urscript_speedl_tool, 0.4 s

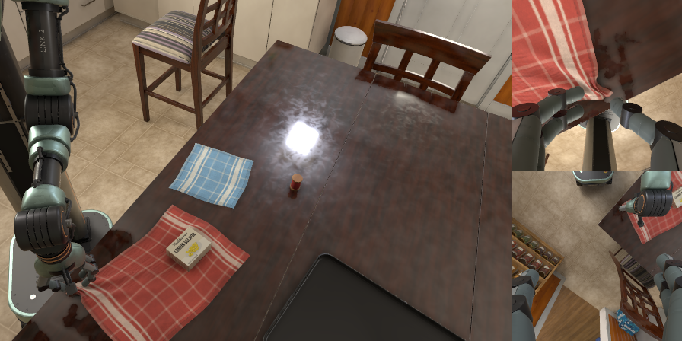R -428 363 234, 0 100 0, 94 0 34, 126, tips 0 -75 146, 12 74 147, -12 74 147. L -311 838 380, -3 100 5, -86 0 -51, 28, tips 0 23 145, 12 -22 146, -12 -22 146. Camera 1812, 8 75 66, 99 -11 0

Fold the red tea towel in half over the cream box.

speedl(in_tool([0.000, 0.000, 0.000, 0.00, 0.00, 0.00]), a=5) # right
rq_move(0) # right
set_thumb([0.000, 0.000, 0.000]) # right
set_index([0.000, 0.000, 0.000]) # right
set_middle([0.000, 0.000, 0.000]) # right
speedl(in_tool([0.000, -0.001, 0.006, 0.01, 0.02, 0.69]), a=5) # left
rq_move(197) # left
set_thumb([0.000, 0.000, 0.000]) # left
set_index([0.000, 0.000, 0.000]) # left
set_middle([0.000, 0.000, 0.000]) # left
